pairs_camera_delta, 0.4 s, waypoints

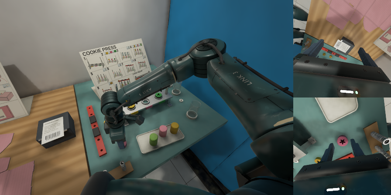R -105 176 502, 1 75 66, 20 64 -74, 52. L -452 38 280, 0 75 66, -74 -44 51, 110. Base. Head -19 41. Camera 508, 0 -75 -66

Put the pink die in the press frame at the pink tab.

R: position x=-1 y=+18 z=+14 rotation rx=+0.0 ry=-0.2 rz=+0.2 | L: position x=+0 y=-1 z=-1 | base forward=+0 left=+0 turn_left=+0.0 | head pan=-0.2 tilt=+0.0
